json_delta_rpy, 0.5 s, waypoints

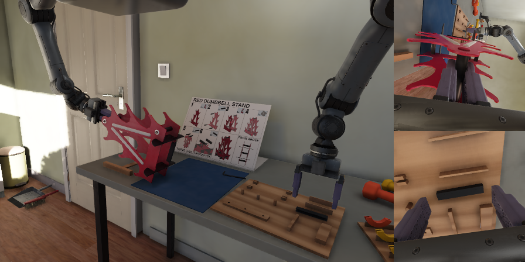R 326 -414 55, -14 1 -99, -3 -100 0, 94. L 242 335 193, 19 -94 -30, 0 -31 95, 14. Base. Camera -415 -477 400, 82 52 -24, 54 -84 4

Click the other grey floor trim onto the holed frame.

{"right": {"position": {"x": 0.0, "y": -0.5, "z": -14.9}}, "left": {"position": {"x": 0.1, "y": -1.5, "z": 0.5}, "rotation": {"roll": -0.2, "pitch": 0.0, "yaw": 0.0}, "grip": 0.00}}
